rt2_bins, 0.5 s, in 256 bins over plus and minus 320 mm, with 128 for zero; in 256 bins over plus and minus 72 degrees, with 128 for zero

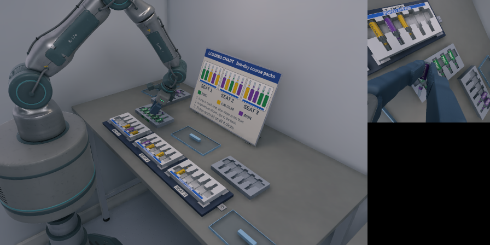R 500 -52 72, -12 52 -85, 80 55 22, 10. Base. Camera -257 -972 718, 61 60 -52, 69 -72 -1

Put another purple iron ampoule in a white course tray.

0 93 82 128 124 133 166 235 128 128 128
